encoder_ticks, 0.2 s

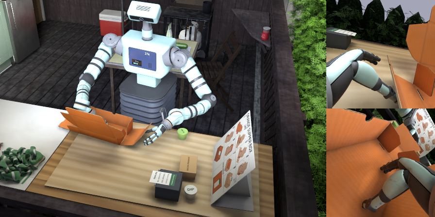R joints 59 18 -32 57 109 -99 -39, 536 -35 22, 1 3 -100, -17 98 3, 81, tips 14 -8 102, 18 88 105, 3 89 105. L joints 15 49 -18 105 56 -31 79, 535 236 76, 36 -80 -48, -93 -37 -7, 81, tips 12 10 103, 18 -89 104, 3 -90 105. Torso joints 304. Base. Camera 1875 839 1263, -77 -30 -56, -38 92 4
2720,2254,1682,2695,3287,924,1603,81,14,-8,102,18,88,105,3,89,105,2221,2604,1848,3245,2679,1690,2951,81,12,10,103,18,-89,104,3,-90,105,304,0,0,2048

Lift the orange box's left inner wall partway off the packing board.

2720,2250,1674,2681,3272,927,1601,68,16,-7,102,18,89,104,3,76,107,2229,2607,1839,3266,2715,1709,2949,81,15,12,103,17,-89,104,3,-90,105,303,0,0,2048
